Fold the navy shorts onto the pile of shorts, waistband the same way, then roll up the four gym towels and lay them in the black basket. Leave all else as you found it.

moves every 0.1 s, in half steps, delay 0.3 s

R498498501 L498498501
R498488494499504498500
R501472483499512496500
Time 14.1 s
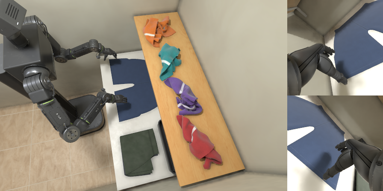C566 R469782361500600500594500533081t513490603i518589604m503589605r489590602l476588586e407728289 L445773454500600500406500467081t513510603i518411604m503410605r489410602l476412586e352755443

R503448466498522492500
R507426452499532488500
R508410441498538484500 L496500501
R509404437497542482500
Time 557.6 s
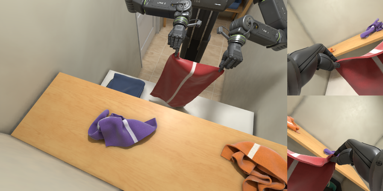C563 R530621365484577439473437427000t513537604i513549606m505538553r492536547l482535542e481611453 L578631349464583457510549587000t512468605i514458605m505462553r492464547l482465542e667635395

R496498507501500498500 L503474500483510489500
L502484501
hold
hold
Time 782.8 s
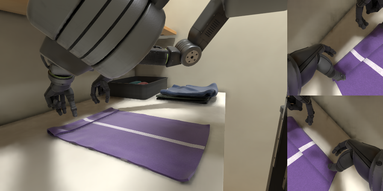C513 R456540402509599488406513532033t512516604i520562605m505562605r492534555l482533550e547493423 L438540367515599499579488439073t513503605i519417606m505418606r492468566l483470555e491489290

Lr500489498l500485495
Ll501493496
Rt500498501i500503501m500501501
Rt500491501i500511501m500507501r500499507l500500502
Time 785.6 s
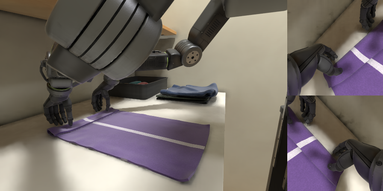C513 R456549402509599488406513532034t513516605i518563606m503562606r489563602l477565591e547493420 L435549369515599499579488439033t513484605i518439606m504438606r489437602l476435592e491490295

Rt500506499i500495499m500497499r500496500l500496500 Lt500493499i500504499m500503499r500504500l501504500
Rt500511497i500493498m500496499r500493500l500493500 Lt501487497i499508498m500504499r500506500l501506500
Rt501512497i500492498m500496499 Lt501486497m500504499r500506500l500507500
Rt500507499i500496499r500496500 L502500501t500492498i500505499
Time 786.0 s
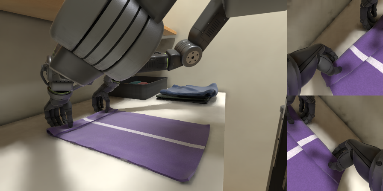C513 R456551402509599488406513532027t513520604i518559605m503560605r490560602l477562592e547493420 L435551369515599499578488439027t513480604i518441605m504440605r489440602l476438592e491491296

Rt500500501i500499501r500497500l500497500 Lt500499500i500501500r500503500l500503500
Rt499497502i500501501m500499501r500497500 Lt499503501i500500501m500501501r500503500l500503500
Rt501509498i499494499m500496500r500497500l500497500 Lt500491497i500506499m500504499
Rt503524489i499485495m501491498r500497500l501497500 Lt502477490i500514496m500508498r500502500l500502500
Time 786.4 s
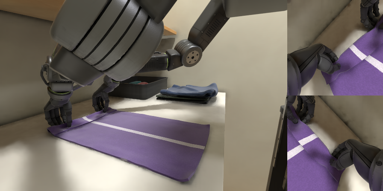C513 R456551402509599488406513532013t513529602i518552604m503556604r490553602l476555592e546493420 L435551369515599499579488439012t514471602i517448604m504444604r489446602l477445592e491491296

Rt505534480i499479491m501488496r500497500l501497500 Lt504467481i499519491m500511496r500503500l500502500
Ri499481491m501490496r500497500l500497500 Li499518492m500509497r500503500l500503500
Rt504529482m500491497r500497500l500497500 Lt503472483m500509497r500504500l500503500
R503500499t504529481i498480491r500497500l500497500 Lt502472482m501510496l500503500
Rt503530481m500490496r500497500l500497500 Li496519491m501511496r500503500l501503500
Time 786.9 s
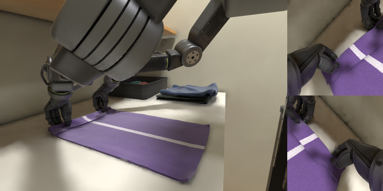C513 R456551402509599488406512532002t514535601i517549604m504550603r489550602l477551592e546493420 L435551369515599499579488439002t515465601i520452604m503449603r489449602l477448592e491491296

R503500499t503530480i496479490m500489495r500497500l500497500 Lt503471481i497521491r500503500
Rt503531480i497478490r500497500 Lm500511496l500502500
Rm501489495l500498500 Li499522490m500511496r500502500l500502500
Rt504532479i497477489r500498500 Lt504469480i500523489m501511496r500503500l500502500
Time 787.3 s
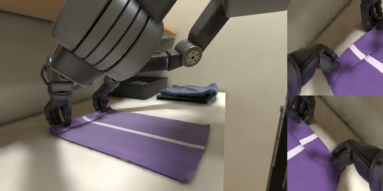C513 R456551402509599488406512532001t515535602i519548604m504549604r489546602l477548592e547493420 L435551369515599499579488439000t515463601i519451604m504450604r489453602l477452592e491491296

Ri498476489m501489496r500498500l500498500 Lm501511495l500502500
Lt504468479i499524488m501512495
Rt504533478m500489495r500498499 Lr500502499l500502500
Rt504534478i498476488m501489495r500498499l500499500
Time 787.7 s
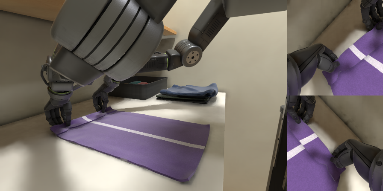C513 R456551402509599488406512532000t515535602i518548605m504548604r489544603l477545592e547493420 L435551369515599499579488439000t514464602i517452605m503451604r489455603l477454592e491491296

Rt504535477 Lm501512494
Rm500488494l500499500 Lt504467478i498525488
Ri498475487r500499500
R503498499499500504500l501499500 L503498499502500504500r500501500l500501500
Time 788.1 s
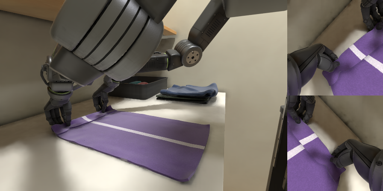C513 R456551402509599488406512532000t515535603i518548606m504547605r489542602l476543592e547493420 L435551369515599499579488439000t515464602i518452605m503452605r489458602l477457592e491491296

R504492501502502511500i498474487r500498500 L504492498506500509500t504466477i498525487m502513494r500502500
R507486500507502522500t505535477l500499500 L507486497512498518500
R508478498510502531500t505536476l500499500 L509478497519498525500
R512472496513504538500m503489495l500499500 L511474495525496531500i498526487
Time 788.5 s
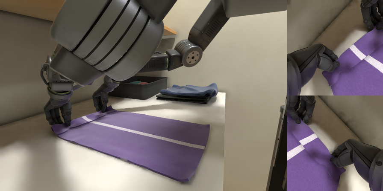C513 R456551402508599488406512532000t514535603i518547606m501545604r489541602l477542592e547494420 L435551369514599500579489439000t515464602i518452606m503452605r489458602l477457592e491491296

R513472495514504541500i497474486r500499500l500499500 L512472493527496535500
R513474495515504542500 L513474495527496538500
R513478495514504543500t504536475i497473486l500499500 L513476495527496538500i498526486l500501500
R513480495514504543500 L516480494527498538500
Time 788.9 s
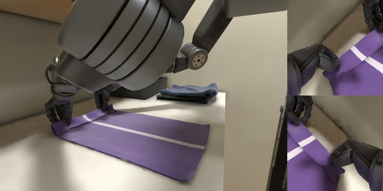C513 R456548402492599494406494534000t515535603i518547606m501544604r489539602l477541592e553497420 L436548369501599510580505440000t516464603i518452606m507453605r489460602l477458592e496493290

R514482493514504543500e554522481 L516480494527498538500
R517482492514504543500m503489494e550520476 L519482494529496536500m497512494
R518482491514504543500i497472486 L520484492529496536500
R521484490514504543500 L521486490527496538500t504465476
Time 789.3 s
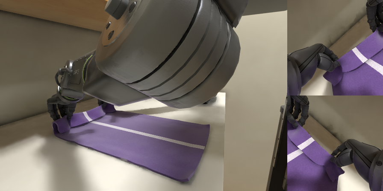C513 R457544402469595502411471534000t514535603i518547606m501544605r489539602l477540592e562501419 L437544368481595525578530444000t516464603i518453606m507453605r489460602l476459592e505497285

R522488489516504545500 L523488487527496538500m502513494r500501500
R525494488514504543500t505536475 L527496485526496537500
R529502486514502541500 L533502484525496534500
R531506483512502535500 L537508481521496529500
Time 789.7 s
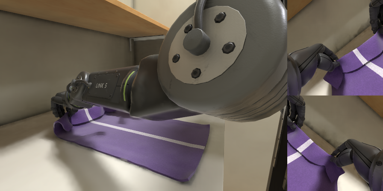C513 R459541401449585510421448533000t514536603i518547607m501544605r489539602l477540592e570504414 L439541367463584538570553452000t514464603i518453606m501453605r489460602l476459592e519501285

R533510479510500528500 L540512481516496523500
R535512480 L540514481
R534514482503500509500m503488493 L538516483
R534514482501500503500 L536516483
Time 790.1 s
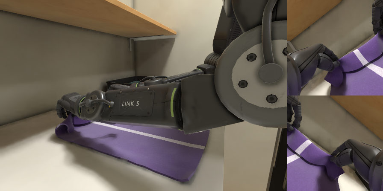C513 R463541399432571517434431530000t514536603i518548607m501544605r489539602l477540592e576506409 L443541365448571548560570462000t515465603i518453606m506454605r489461602l476459592e534505290

R534516482498500496500 L534516482498500496500
R531516483497500491500 L531516483493500493500
R526516486495498487500 L529518486491502489500
R521518490496498485500 L522516489491502489500
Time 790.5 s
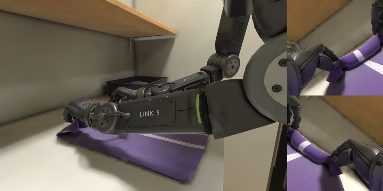C513 R468543396428567519438427528000t515536603i519548607m504545605r489539602l477540592e579506409 L449544362445567549558573464000t515465603i518453606m506454605r489461602l476459592e542506293

R513514495495498487500 L514514493491502489500
R509510497498498489500 L509510497494500491500
R506506499497500493500 Lt504464476
R503502499499500497500 L503502499
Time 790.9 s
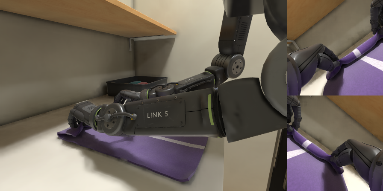C513 R472546394433572516433432530000t515536603i519548607m504545605r489539602l477540592e583506407 L453547359449573546561568460000t515465603i518453606m506454605r489461602l476459592e545505289

hold
hold
hold
Li498526486
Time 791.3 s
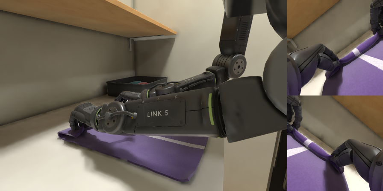C513 R473548393436575515431435530000t515536603i519548607m504545605r489539602l477540592e584507406 L454548359451575545563566459000t516464603i518453606m506453605r489461602l476459592e544504288

L500500500
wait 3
R507500497496500485500t504535477 L506498499492502487500t503465477i498526487
R513500495490498472500t502524487i498481491m500495496r500506501l498505501 L511498495482504476500t501476486i499517492m498507496r500494501l499495501
R517498492486496459500t499500498i499500497m500508499r499512501l498515501 L516496494475504466500t498499498i500499498m497494499r499488501l498486501
R517496490484496455500t498482502i500512499m500512500r499523501l500521500 L518496491473504462500t498517501i501486500m499486500r500479501l500479500e423472421
R513494492484494455500t499478502i501514498m500515500r500516500 L516498494471504461500t498520501i503485499m499485500r500486500l501485499
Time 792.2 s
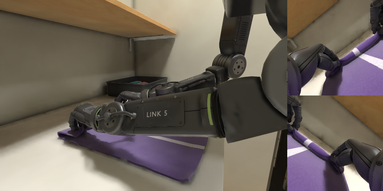C513 R473548393437576515430436531000t515536603i519548607m504545605r489539602l477540592e584507406 L453548359452576544564564459000t516464603i518453606m506453605r489461602l476459592e544504287

R507496493485494454500t499479502i500514499m500513501r501508499 L511500495471504461500t498521501i502486499m499489500r501492499
R505500496484494453500t500491500i500506499m500507500r501505499l501505499 L506500499469504460500t499509500i501495499m499496500r501494499l501495499
R501500498484494453500t500498500i500501500m500502500 L503500499469506460500t500502500
R501500498484494453500t500501500 L502498501469506460500i500502500
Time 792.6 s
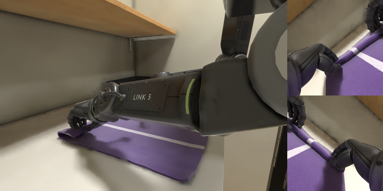C513 R476548392456589508417456534020t513524604i518557606m504556605r488558603l476559592e585507406 L456548358469589533574545449022t513476604i517442606m504442605r489443603l476440593e533501276

R498496499484494455500 L500496500473506462500t500498500r500499500
R498490499488496465500t500501500 L501490503477504470500
R497484501491496474500 L499484502484504477500
R496476502494498481500 L497476505488502485500
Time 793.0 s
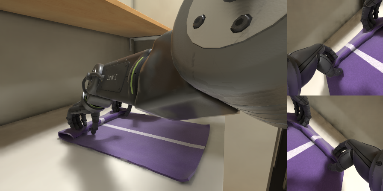C513 R477549391480598498408482534035t513515605i518563605m504563605r489563602l477564591e578506411 L457549357490598518579519442035t512485604i518437605m503437605r490437602l477436592e518496272

R491468506495498487500 L492468504492502487500
R483466510495500487500e458488515 L482464512491502489500
R473466515496500485500e445480528 L473466515490502486500
R464472521495498482500e431472538 L463472523490502486500
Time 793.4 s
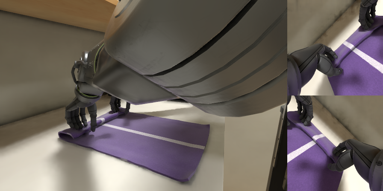C513 R477547391497600492405500533034t513516605i518563605m503563605r489563602l477564591e572505413 L457547357505600507580500440033t512484604i518438605m503437605r490437602l477435592e509494274

R457478524494498484500e427466540 L457478524490502486500
R461484522495498487500e436468537 L461484522491500489500
R472490517495500489500e450474527 L470488519493500493500
R483492510e469484517
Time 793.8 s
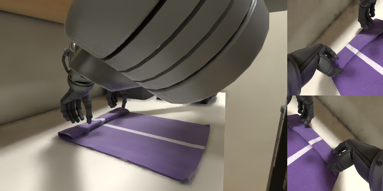C513 R473542393505599489406508532034t513516605i518563605m503563605r489563602l477564591e564502416 L454542359512599502579492439033t512484604i518438605m503437605r490437602l477435592e503493278

L494494505
hold
R502498501 L500498500500500500500
hold
